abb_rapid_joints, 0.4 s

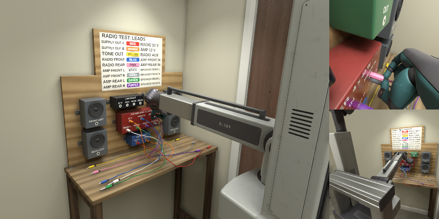R joints -11 93 196 -40 -71 106, 837 36 1047, 46 8 -88, 18 -98 0, 0, tips 15 40 104, 20 54 102, 7 32 70, -8 28 64, -17 31 56. Torso joints 679. Base. Camera -273 644 1419, 83 -50 -24, -51 -86 2
MoveAbsJ [-10.7,93.0,196.5,-40.0,-70.5,105.9], vmax, fine, tool0;
g_MoveTo 0.0;
Set_thumb [14.9,39.6,103.7];
Set_index [19.6,54.3,101.9];
Set_middle [6.9,32.4,70.2];
Set_ring [-7.7,28.4,64.3];
Set_little [-17.1,31.2,56.3];
Set_torso [678.9];
Set_base [0.0,0.0,0.0];

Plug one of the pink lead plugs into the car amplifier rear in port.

MoveAbsJ [-10.8,93.0,194.2,-40.0,-70.4,106.0], vmax, fine, tool0;
Set_thumb [22.2,67.0,78.9];
Set_index [25.6,31.1,79.0];
Set_middle [6.8,31.7,70.9];
Set_ring [-7.9,28.6,63.8];
Set_little [-16.6,30.9,57.3];
Set_base [0.2,0.0,0.0];
